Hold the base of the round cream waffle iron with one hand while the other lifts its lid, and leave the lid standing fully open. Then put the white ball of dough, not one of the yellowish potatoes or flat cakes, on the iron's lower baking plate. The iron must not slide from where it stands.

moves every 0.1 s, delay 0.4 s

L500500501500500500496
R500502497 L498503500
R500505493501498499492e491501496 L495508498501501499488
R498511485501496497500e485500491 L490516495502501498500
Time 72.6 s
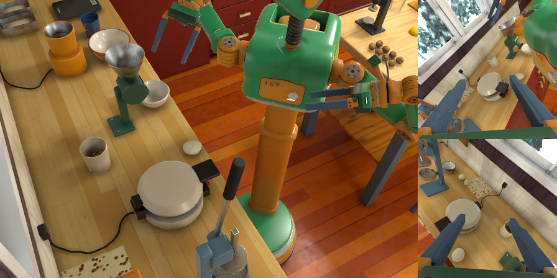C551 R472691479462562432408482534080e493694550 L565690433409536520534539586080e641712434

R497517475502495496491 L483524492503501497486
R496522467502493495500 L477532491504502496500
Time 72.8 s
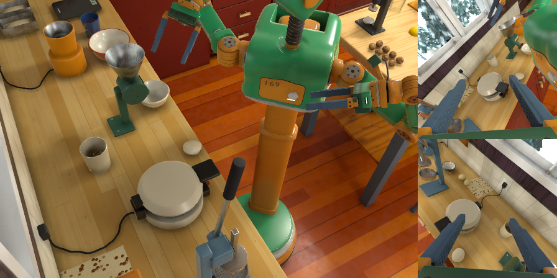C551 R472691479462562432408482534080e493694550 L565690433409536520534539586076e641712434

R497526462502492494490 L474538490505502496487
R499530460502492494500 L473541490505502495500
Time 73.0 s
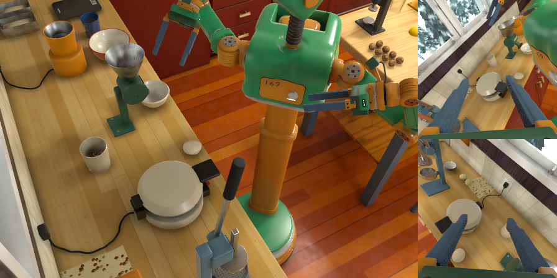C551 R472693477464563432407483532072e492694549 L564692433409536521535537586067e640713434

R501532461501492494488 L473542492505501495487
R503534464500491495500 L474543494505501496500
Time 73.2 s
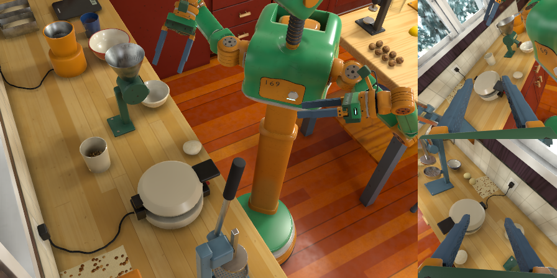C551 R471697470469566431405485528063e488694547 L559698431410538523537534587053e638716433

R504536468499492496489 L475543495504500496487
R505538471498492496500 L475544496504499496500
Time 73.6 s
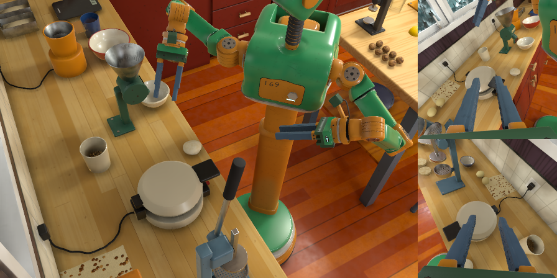C551 R470711453484571431401494516041e479693539 L547717427414541530542524588027e631723431

R511544483496491499492 L475545499503498496495
R514545489495491499500 L475545500503497496500
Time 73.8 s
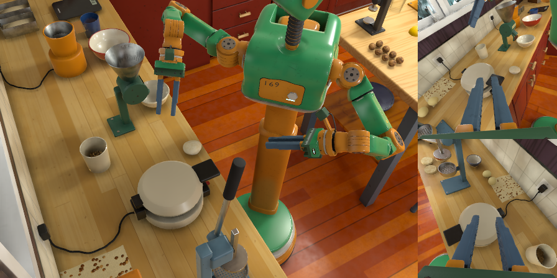C551 R471719446491571430401497510030e476694536 L541726426415542532543520588014e628728431

R517545496494490498492 L476545502503497496500
R519544503493490498500 L476545503502497496500
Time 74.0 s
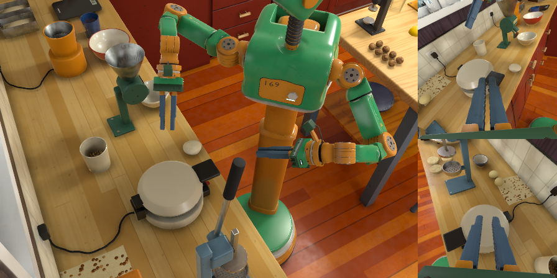C551 R472728440498570428400500503017e473695533 L535736425416543534544516589005e624732431

R522543509492491499500 L475545503502496496500
R522538514492492499500 L478541504501496496500
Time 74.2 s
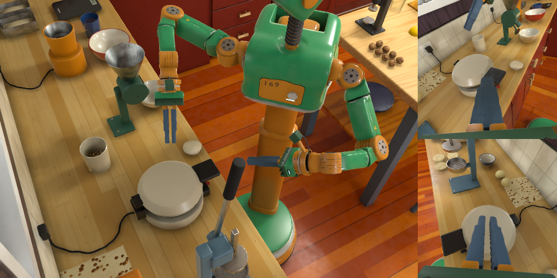C551 R475741435505567426400501494008e472696531 L528748425418545534543511590000e617737432

R520530517493494499500e494496489 L481536504501496496500
R519526519494495498500e493499487 L483533504501496496500
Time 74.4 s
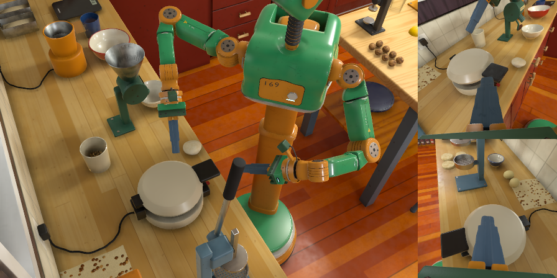C551 R479750436512562423401502487000e471696530 L523758426418546534542507590000e613740434

R520527522493494498500e493510488 L484533504501496496500
R521530526492493498500 L484532505500495497500
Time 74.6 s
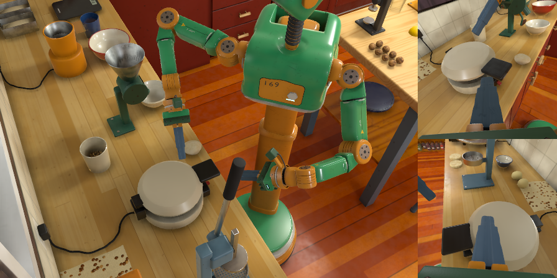C551 R482757437516558420402502482000e471697529 L518766427419548534541505591000e610741435

R519531526493493498500 L487526505500496497500
R515528523495493499500 L492517503500497498500
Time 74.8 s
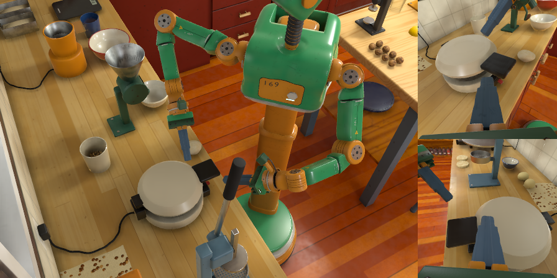C551 R486763441519554418402501478000e470696527 L514773428419549533539503592000e606743436

R510522516497494500500 L497509501
R507515509498496500500
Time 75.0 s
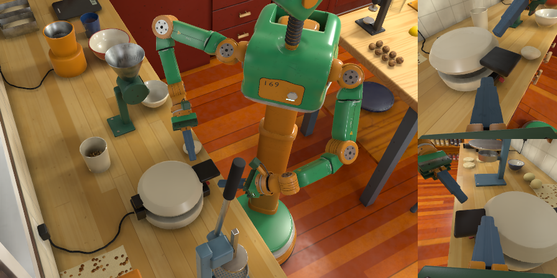C551 R490770446524548416404501473000e468698525 L510780429420551531537501593000e601745438

R505508504
R502503502501499500500
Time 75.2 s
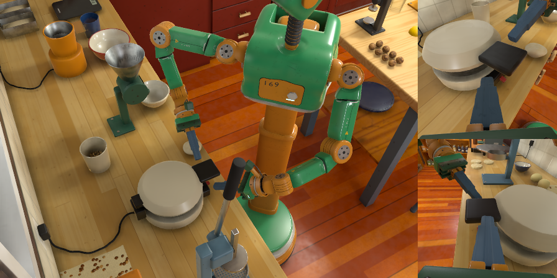C551 R494778453530542415406501467000e466705520 L507786431420553529535500594000e597746440

hold
R501500500
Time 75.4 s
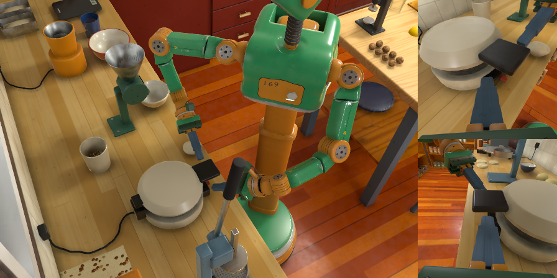C551 R495781455533541415407500464000e465707518 L507787431420553529534500594000e597746440

hold
hold
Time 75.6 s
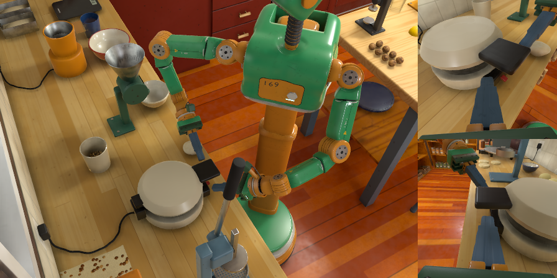C551 R495782456534541415407500463000e465709517 L507787431420553529534500594000e597746440

hold
R503499501 L503499501
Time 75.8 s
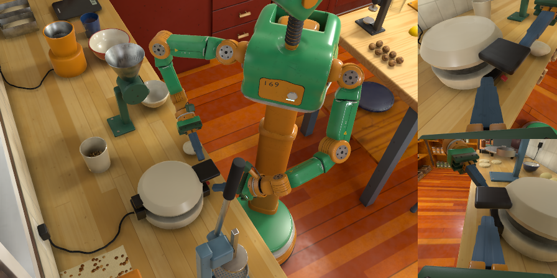C551 R495782456534541415407500463000e465709517 L507787431420553529534500594000e597746440

hold
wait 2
R501502498 L499502502
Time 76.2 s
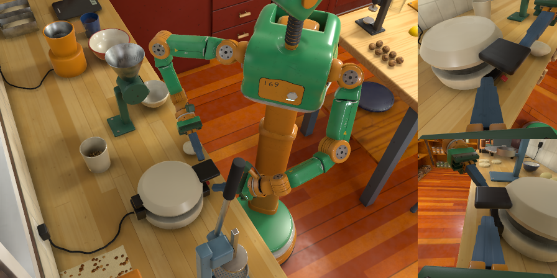C551 R495782456534541415407500463000e465709517 L507787431420553529534500594000e597746440

R502504495 L497503503
R504505491 L495505505
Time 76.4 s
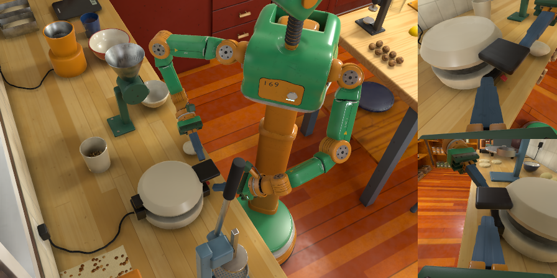C551 R496782456534541415407501463000e465709517 L507787431420553528534500594000e597746440

R506507488 L492507507
R507508487 L490508508
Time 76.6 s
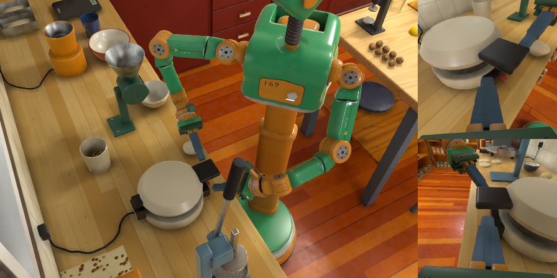C551 R496782455534541415407500463000e465709517 L507787431420553529534500594000e597746440

R506507487 L490508508
R505505490 L492507506
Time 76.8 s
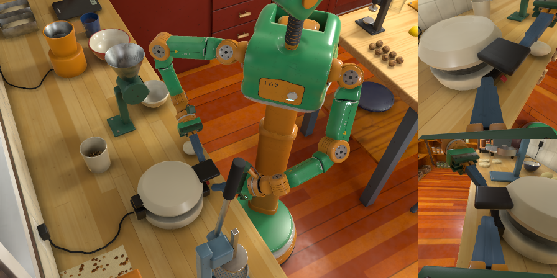C551 R496783453534541415407501463000e465711516 L506788432420553529534500594000e596747441

R504503494 L495507504
L498507502
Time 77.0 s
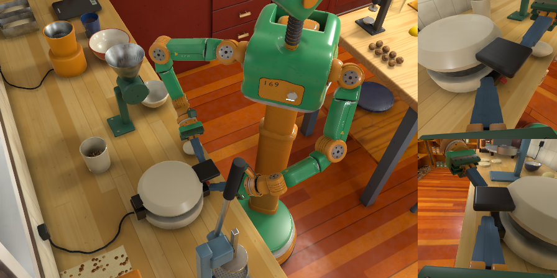C551 R497785451534541415407501463000e465712514 L504790433420553529534500594000e595747441

L501509501500500499500
R500501499 L502510499
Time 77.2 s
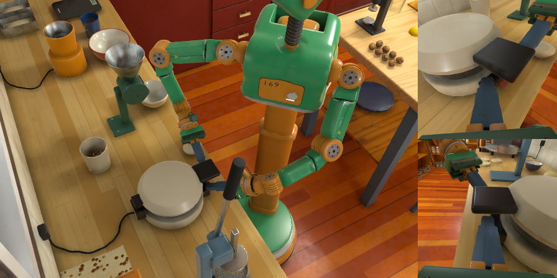C551 R498786448534541415407501463000e465715513 L501792434420553529534500594000e592747442

L502511498
L501511498
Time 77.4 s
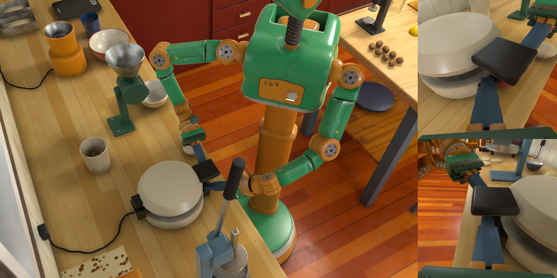C551 R499787447534541415407500463000e465716512 L500792435420552529534501594000e590747443

hold
hold
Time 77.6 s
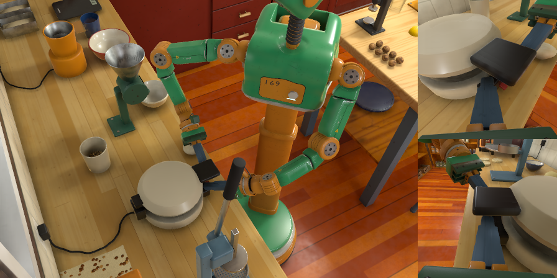C551 R499787447534541415407500463000e465716511 L500792435419551529534501594000e589746443

hold
hold
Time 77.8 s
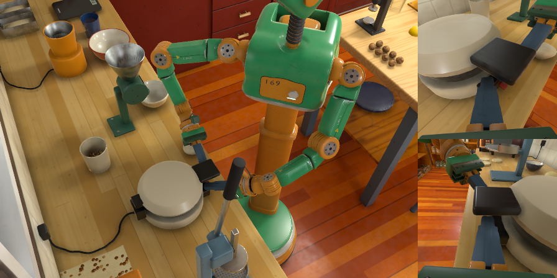C551 R499787447534541415407500463000e465716511 L500792435419551529534501594000e589746443

hold
R498501497
R497501496
hold
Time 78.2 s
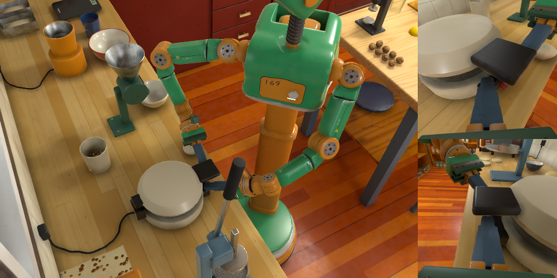C551 R499787447534541415407500463000e465716511 L500792435419551529534501594000e589746443

hold
hold
R500499498
